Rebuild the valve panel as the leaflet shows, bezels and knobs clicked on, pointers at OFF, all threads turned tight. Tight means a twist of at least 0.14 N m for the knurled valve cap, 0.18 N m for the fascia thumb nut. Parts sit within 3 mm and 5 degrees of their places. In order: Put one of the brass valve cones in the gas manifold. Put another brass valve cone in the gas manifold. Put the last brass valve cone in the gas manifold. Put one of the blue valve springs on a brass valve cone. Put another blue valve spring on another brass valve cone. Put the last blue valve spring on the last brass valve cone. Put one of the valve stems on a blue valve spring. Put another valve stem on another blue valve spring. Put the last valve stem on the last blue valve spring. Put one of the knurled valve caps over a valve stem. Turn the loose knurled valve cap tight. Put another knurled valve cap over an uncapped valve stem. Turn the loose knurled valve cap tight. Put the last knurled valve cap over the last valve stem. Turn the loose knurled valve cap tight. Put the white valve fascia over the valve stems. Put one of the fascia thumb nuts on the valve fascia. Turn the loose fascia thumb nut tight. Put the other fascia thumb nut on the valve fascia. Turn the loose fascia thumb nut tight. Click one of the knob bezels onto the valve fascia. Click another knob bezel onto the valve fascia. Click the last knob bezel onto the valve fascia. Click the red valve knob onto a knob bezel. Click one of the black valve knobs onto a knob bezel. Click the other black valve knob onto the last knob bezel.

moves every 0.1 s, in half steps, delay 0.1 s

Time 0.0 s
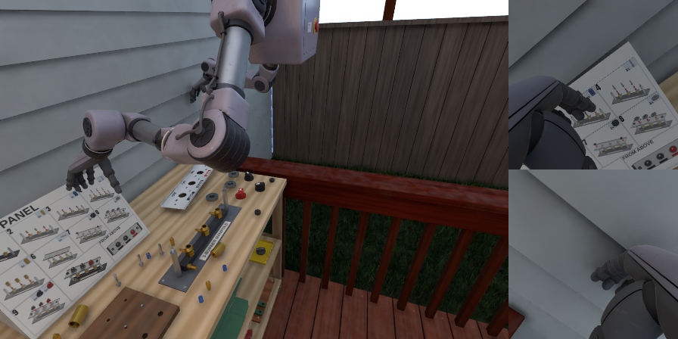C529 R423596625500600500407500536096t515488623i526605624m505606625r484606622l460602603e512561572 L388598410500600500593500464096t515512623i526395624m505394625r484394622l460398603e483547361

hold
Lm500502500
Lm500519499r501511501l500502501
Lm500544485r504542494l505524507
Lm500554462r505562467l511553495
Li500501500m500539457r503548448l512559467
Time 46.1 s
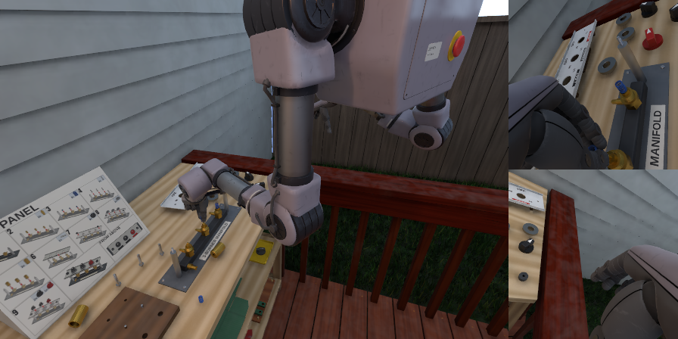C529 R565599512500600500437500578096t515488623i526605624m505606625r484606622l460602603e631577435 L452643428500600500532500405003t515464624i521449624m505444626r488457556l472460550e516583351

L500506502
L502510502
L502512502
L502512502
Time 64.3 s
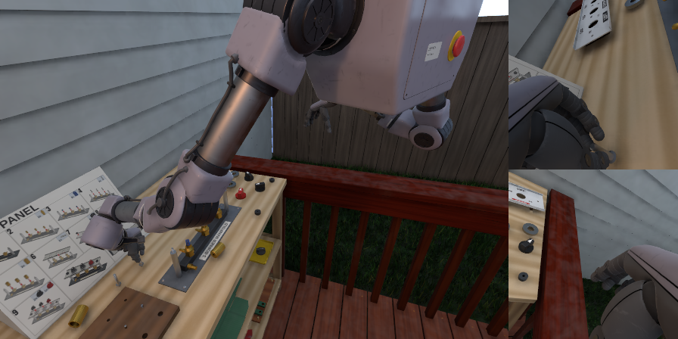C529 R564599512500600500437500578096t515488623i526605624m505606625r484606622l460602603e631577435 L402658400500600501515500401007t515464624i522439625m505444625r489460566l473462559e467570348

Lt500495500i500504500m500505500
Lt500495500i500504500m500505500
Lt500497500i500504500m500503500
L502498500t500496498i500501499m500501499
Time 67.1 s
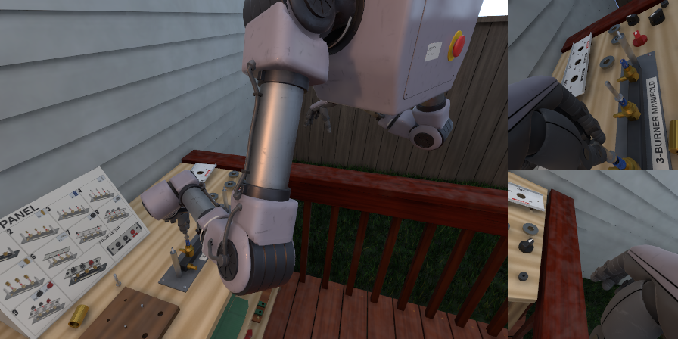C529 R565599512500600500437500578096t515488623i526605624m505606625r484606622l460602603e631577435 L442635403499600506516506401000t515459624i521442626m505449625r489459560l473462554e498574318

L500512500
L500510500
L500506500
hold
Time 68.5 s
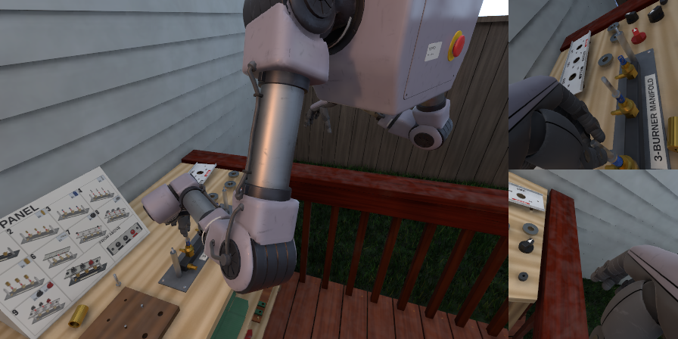C529 R565599512500600500437500578096t515488623i526605624m505606625r484606622l460602603e631577435 L442637403499600506516506401004t515462624i522439626m505446625r489459560l473462554e498574318

L500470500t500511500i501491500m500488501r500501504l500501504
L494456497500496500500t500509500i501492500m500490501r500500504
L462470482498490500500i500496500l500500502
L428500466498486500500i500500499
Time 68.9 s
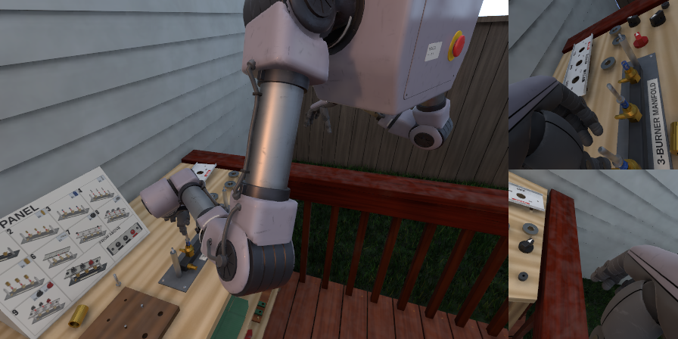C529 R565599512500600500437500578096t515488623i526605624m505606625r484606622l460602603e631577436 L441631403499600505517505402028t515473624i523429626m505432626r489460565l473462558e495571315

L406518459498484498500i500502500r500500501l500500501
L402524457498484498500i500502500
L402528457496482500500
L404528455496482500500
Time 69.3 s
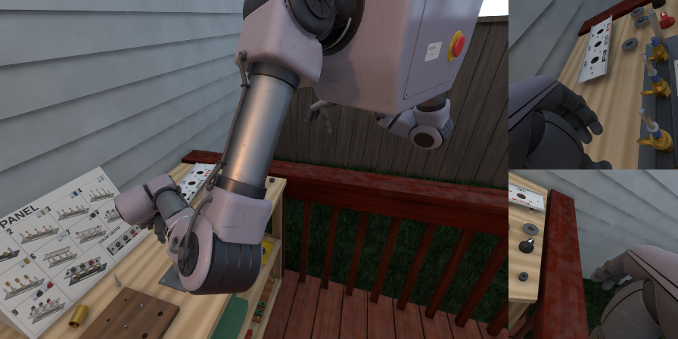C529 R564599512500600500437500578096t515488623i526605624m505606625r484606622l460602603e631577435 L425634396500600504527504404029t515475624i522431625m505431626r489460566l473462559e484567313

L406528457498484500500
L404528455498484500500
L404526457498484500500
L408528458496484500500
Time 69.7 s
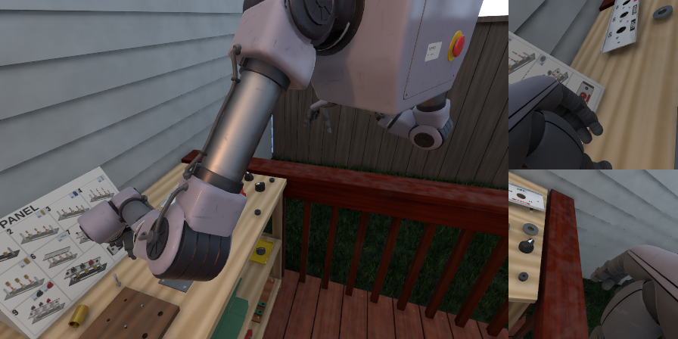C529 R564599512500600500437500578096t515488623i526605624m505606625r484606622l460602603e631577435 L403641385500600502539502408029t515475624i522431625m505431626r489460566l473462559e472564319

L432532470496486500500
L460538483498488500500
L485528494
hold
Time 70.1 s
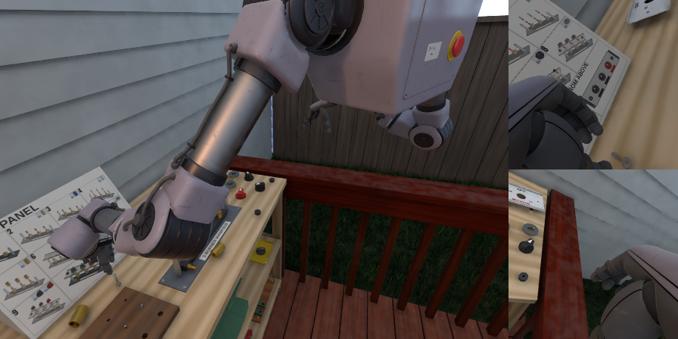C529 R565599512500600500437500578096t515488623i526605624m505606625r484606622l460602603e631577435 L391647380501600501548500412029t515475624i522431625m505431626r489460566l473462559e467565327

hold
hold
L505518505t500498500i500502500m500503500
L505532511t500495500i500505500m500506500
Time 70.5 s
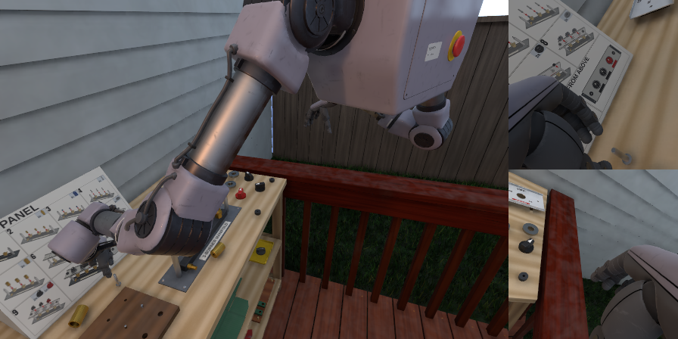C529 R565599512500600500437500578096t515488623i526605624m505606625r484606622l460602603e631577435 L391648380500600500548500412029t515475624i522431625m505431626r489460566l473462559e467565328

L505538511
L501534506t500496500i500505500m500506500
L498530500t500496500i500505500m500506500
L498528500t500496500i500505500m500506500
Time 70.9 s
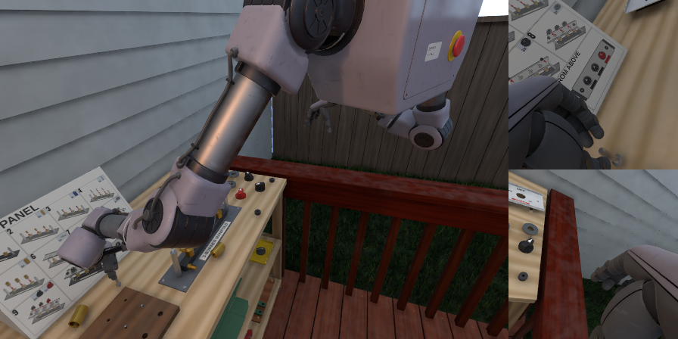C529 R565599512500600500437500578096t515488623i526605624m505606625r484606622l460602603e631577435 L391655381500600501548500412017t515469624i522437625m505439626r489460566l473462559e467567335

L500518500t500496500i499505500m500506499
Lt500496500i499505500m500506499
L500500500t500496500i499506500m500506500
Lt500495500i499506500
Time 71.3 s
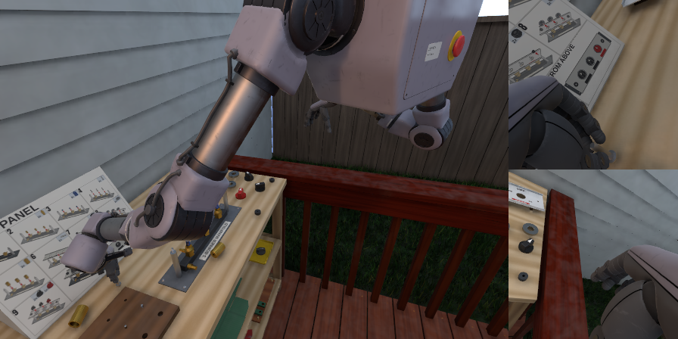C529 R564599512500600500437500578096t515488623i526605624m505606625r484606622l460602603e631577435 L391658382500600500548500412004t515464624i521443626m505447625r489460566l473462559e466568338

Lt500495500i500505500
Lt501496499i500503499m500501499r500500499
Lt501494498i500503498m500502498r500500497l500500498
L502498502
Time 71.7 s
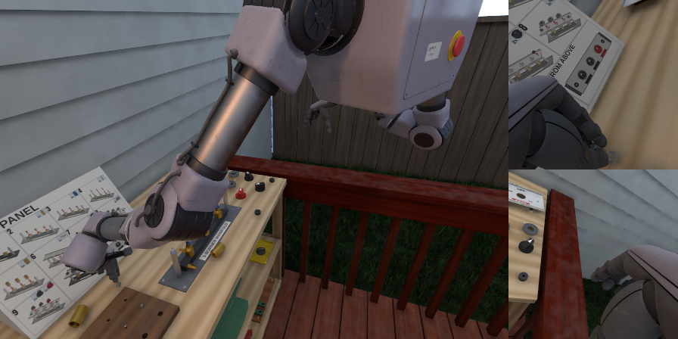C529 R564599512500600500437500578096t515488623i526605624m505606625r484606622l460602603e631577435 L391658382500600500548500412000t515463625i521446626m505449625r489460565l473462559e466568337

L511482511t501492498i499507498m500505499r500500497l500500497
L525466525500502500500m500504500r500500497
L548458547500504500500
L566458567502506502500m500501500r500499498l500499498
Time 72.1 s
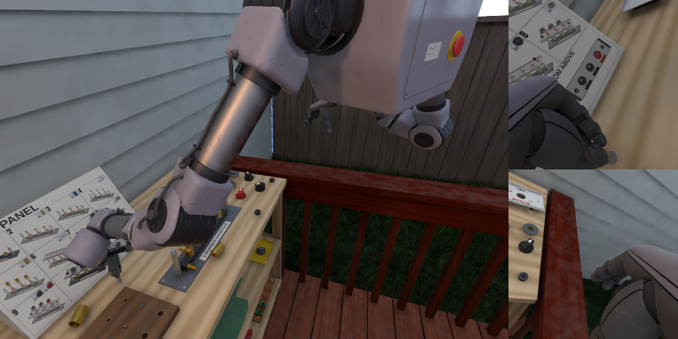C529 R564599512500600500437500578096t515488623i526605624m505606625r484606622l460602603e631577435 L393655384500600500547500412000t515462625i521446626m505451625r489460562l473462556e469568334

L576458580502508502500
L576460578502508500500
L576458582504506500500
L578460579504506500500
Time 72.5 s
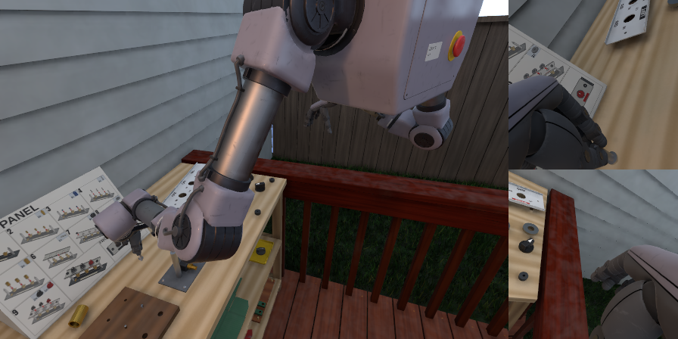C529 R564599512500600500437500578096t515488623i526605624m505606625r484606622l460602603e631577435 L410645400499600501543502410000t515462625i521446626m505452626r488459560l473462554e483574331

L578460577502508500500
L576458580502508500500
L574460578502506500500
L576460578502506500500
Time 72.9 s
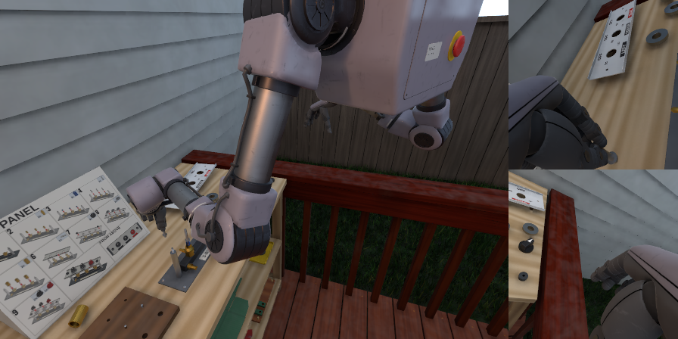C529 R564599512500600500437500578096t515488623i526605624m505606625r484606622l460602603e631577435 L425637416499600503538503408000t515462625i521446626m505452626r488459560l473462554e495580340

L576460578502508502500
L571464574502508502500
L557484558502506500500
L537506538502506500500
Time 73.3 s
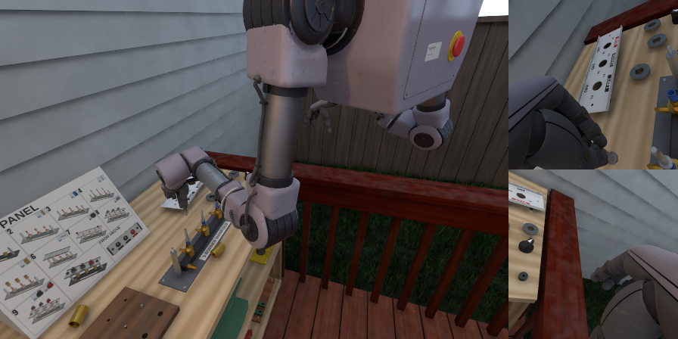C529 R564599512500600500437500578096t515488623i526605624m505606625r484606622l460602603e631577435 L439629430498600504534505406000t515462625i521446626m505452626r488459560l473461554e506583350

L518510518
L507504507
hold
hold
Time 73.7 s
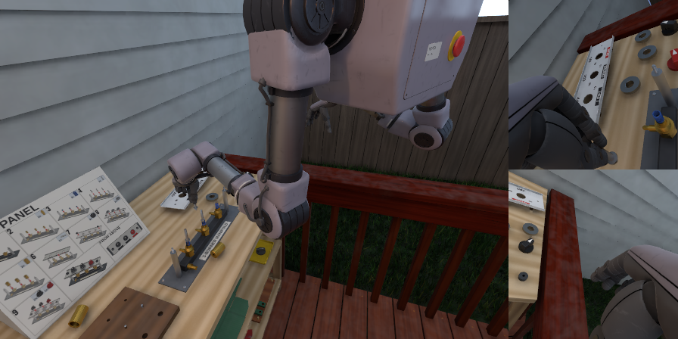C529 R565599512500600500437500578096t515488623i526605624m505606625r484606622l460602603e631577435 L444630436498600505532506405000t515462625i521446626m505452626r488459560l473461554e511583356

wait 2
B500496500
B501483500
B502467500
B503455500
